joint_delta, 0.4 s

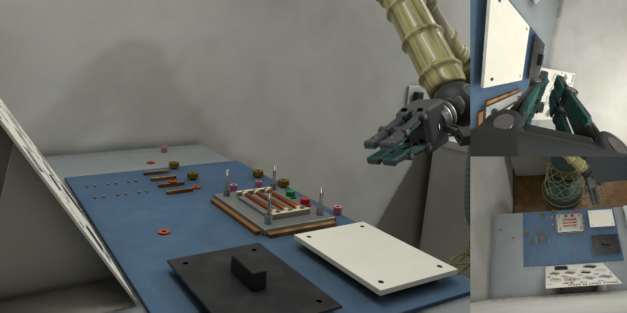R joints 137 -2 61 122 32 63 -129, 622 304 163, 84 47 -25, 29 -2 96, 15. Torso joints 420. Base. Camera 1013 1026 342, -19 -95 -24, -98 19 3

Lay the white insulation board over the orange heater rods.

R475486551516553631432500
